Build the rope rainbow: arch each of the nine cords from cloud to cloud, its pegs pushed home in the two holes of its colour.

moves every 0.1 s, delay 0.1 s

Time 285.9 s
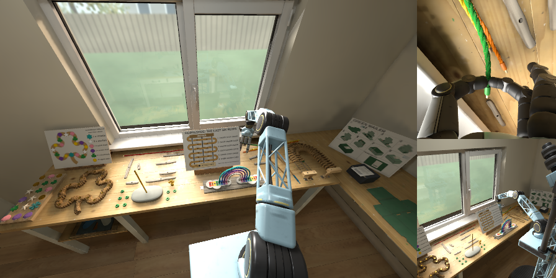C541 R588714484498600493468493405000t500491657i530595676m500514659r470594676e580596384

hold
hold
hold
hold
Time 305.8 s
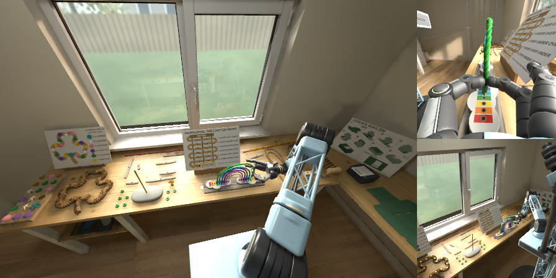C541 R584706397401504485485500599001t500485659i530593677m500509662r470594676e621600366

R499505499
R495505499
R495505500
R496504500
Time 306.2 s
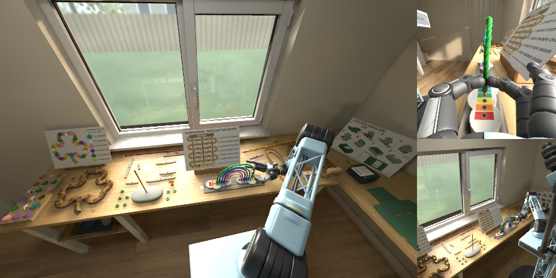C541 R583708396401503486486501599001t500485659i530594677m500509662r470594676e622601366

R497503500
R497502499
R498502499
R499503500
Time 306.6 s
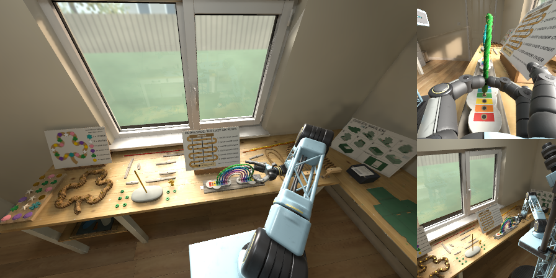C541 R582709396401503486486501599001t500485659i530594677m500509662r470594676e621602367

R501504500
R501503500
Rt500510494i500501499m500484490
Rt500512492m500482488
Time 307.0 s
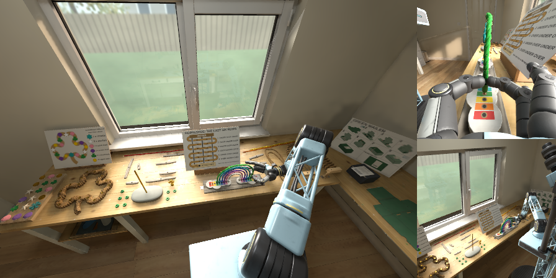C541 R582710396401503486486500599001t500485659i530594677m500509662r470594676e622603367

Rt500514491m500479486
Rt500516490m500476483
R499501500t500517489m500474481
R499502499500500499500t500518488m500473480
